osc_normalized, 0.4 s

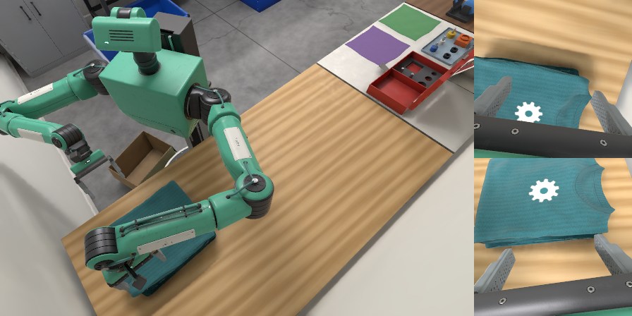R 441 -30 1020, 33 62 -72, 91 -42 6, 108. L 643 276 1085, 3 13 -99, 87 -49 -3, 108. Base. Camera 647 615 1900, -45 -24 -86, -37 93 -7

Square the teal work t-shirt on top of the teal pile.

done
